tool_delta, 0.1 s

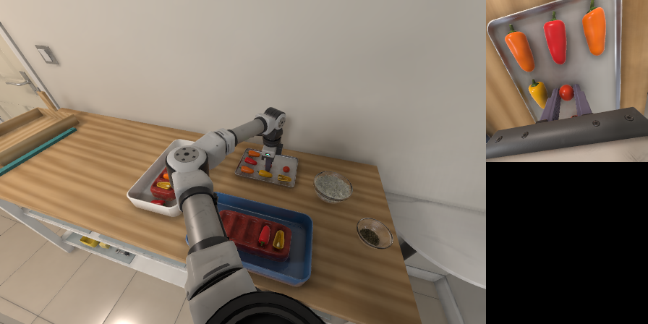R 109 570 592, 1 100 0, 30 0 95, 26. Base. Head 16 43. Camera 561, 0 68 73, 100 0 0

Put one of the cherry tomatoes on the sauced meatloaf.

R500501488500500500499 B500500500 E500500
